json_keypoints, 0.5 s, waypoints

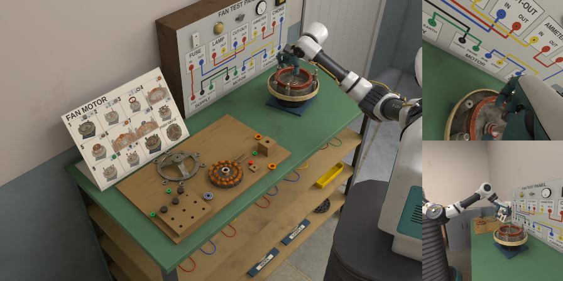R 519 -599 183, 0 0 -100, 85 -53 0, 27, tips 16 18 107, 16 76 109, 6 44 74, -10 40 66, -21 39 60. Base. Camera 122 766 1098, 36 -65 -67, -89 -45 -4
{"arm": {"points": [518.8, -598.3, 303.2, 498.6, -586.0, 183.2, 538.6, -611.2, 183.2], "thumb": [16.4, 17.7, 107.4], "index": [16.1, 76.1, 108.5], "middle": [6.2, 43.7, 74.2], "ring": [-9.9, 40.4, 65.9], "little": [-21.1, 38.9, 59.7]}, "base": [0.0, 0.0, 0.000]}

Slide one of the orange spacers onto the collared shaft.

{"arm": {"points": [536.2, -522.9, 283.2, 517.1, -518.8, 163.1, 555.9, -526.3, 163.2], "thumb": [16.2, 21.1, 106.7], "index": [16.3, 72.8, 107.8], "middle": [6.1, 43.0, 74.6], "ring": [-9.9, 40.4, 66.9], "little": [-21.3, 39.3, 60.3]}, "base": [0.2, -0.4, 0.000]}
